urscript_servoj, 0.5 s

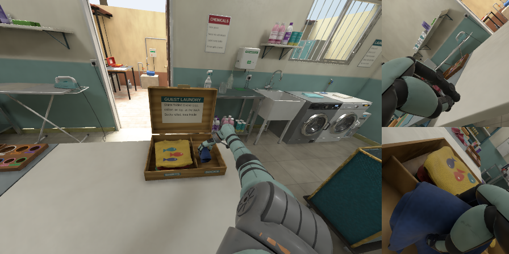R joints 21 57 21 41 126 -111 -58, 404 -596 864, 11 14 -98, 64 75 18, 21, tips 13 23 105, 18 56 105, 4 56 105. L joints -9 61 -25 138 -11 -48 85, 384 248 914, 56 -10 -82, -81 15 -57, 0, tips 11 -42 101, 20 -40 103, 2 -40 105. Torso joints 277. Base. Head -49 29. Camera 100 -70 1427, 53 -66 -53, -75 -66 7
servoj([0.3647, 0.9969, 0.3649, 0.7200, 2.1913, -1.9320, -1.0065]) # right
rq_move(190) # right
set_thumb([0.013, 0.023, 0.105]) # right
set_index([0.018, 0.056, 0.105]) # right
set_middle([0.004, 0.056, 0.105]) # right
servoj([-0.1637, 1.0656, -0.4418, 2.4149, -0.1861, -0.8453, 1.4878]) # left
rq_move(255) # left
set_thumb([0.011, -0.042, 0.101]) # left
set_index([0.020, -0.040, 0.103]) # left
set_middle([0.002, -0.040, 0.105]) # left
set_torso([0.277])
set_base([0.000, 0.000, 0.0000])
set_head([-0.8516, 0.4980])

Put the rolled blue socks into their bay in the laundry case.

servoj([0.3799, 0.9962, 0.3191, 0.6641, 2.0658, -1.8726, -1.0819]) # right
rq_move(195) # right
set_thumb([0.013, 0.024, 0.104]) # right
set_thumb([0.006, -0.038, 0.102]) # left
set_index([0.021, -0.040, 0.103]) # left
set_middle([0.002, -0.041, 0.106]) # left
set_base([0.000, 0.000, 0.0002])
set_head([-0.8486, 0.4989])
